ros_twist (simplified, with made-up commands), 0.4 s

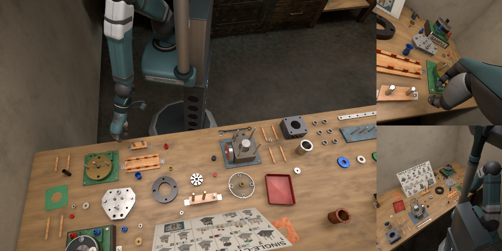R 167 466 94, 2 7 -100, 26 96 8, 13, tips 15 27 124, 15 66 126, 6 43 74. Base. Camera -217 864 1014, 10 -48 -87, -98 -18 -1

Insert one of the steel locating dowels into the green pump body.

twist: {linear: {x: 0.000, y: 0.000, z: 0.000}, angular: {x: 0.00, y: 0.00, z: 0.00}}
gripper: {position: 0.013}
thumb: {thumb_x: 0.000, thumb_y: 0.000, thumb_z: 0.000}
index: {index_x: 0.000, index_y: 0.000, index_z: 0.000}
middle: {middle_x: 0.000, middle_y: 0.000, middle_z: 0.000}
cmd_vel: {linear: {x: -0.139, y: 0.000}, angular: {z: 0.006}}
